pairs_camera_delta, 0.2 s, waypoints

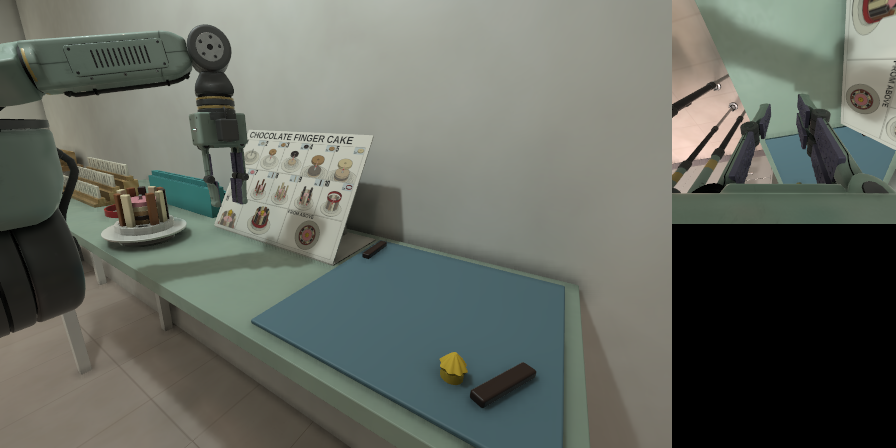R -207 -55 592, 3 96 26, 74 -20 64, 34. Base. Camera 295, 2 -95 -32

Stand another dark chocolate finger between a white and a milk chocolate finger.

position x=+53 y=+13 z=-34 rotation rx=-1.2 ry=+12.7 rz=+3.1 | base forward=+0 left=+0 turn_left=+0.0
